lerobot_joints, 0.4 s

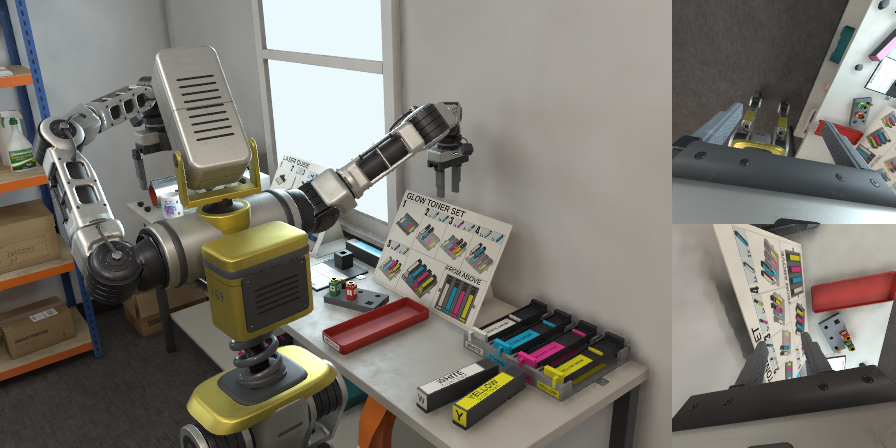R joints 35 128 -66 69 -53 81 -54, 114 -713 337, 1 0 -100, 1 100 0, 47. L joints 130 1 -99 69 -50 98 -112, 399 -51 472, 0 0 -100, 0 -100 0, 110. Torso joints 463. Base. Camera -1019 543 901, 74 -57 -36, -63 -78 -6
{"right_j1.pos": 35.4, "right_j2.pos": 127.5, "right_j3.pos": -66.1, "right_j4.pos": 68.7, "right_j5.pos": -52.9, "right_j6.pos": 80.8, "right_j7.pos": -54.2, "right_grip.pos": 42, "left_j1.pos": 130.4, "left_j2.pos": 0.7, "left_j3.pos": -98.5, "left_j4.pos": 68.9, "left_j5.pos": -49.6, "left_j6.pos": 97.8, "left_j7.pos": -112.1, "left_grip.pos": 100, "t1.pos": 463.3, "forward.pos": 0.0, "left.pos": 0.0, "turn_left.pos": 0.0}

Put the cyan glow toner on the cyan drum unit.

{"right_j1.pos": 35.2, "right_j2.pos": 127.6, "right_j3.pos": -66.0, "right_j4.pos": 68.9, "right_j5.pos": -53.0, "right_j6.pos": 80.8, "right_j7.pos": -54.0, "right_grip.pos": 42, "left_j1.pos": 130.4, "left_j2.pos": 0.8, "left_j3.pos": -98.5, "left_j4.pos": 68.9, "left_j5.pos": -49.6, "left_j6.pos": 97.8, "left_j7.pos": -112.2, "left_grip.pos": 100, "t1.pos": 463.3, "forward.pos": 118.9, "left.pos": -1.0, "turn_left.pos": -0.8}
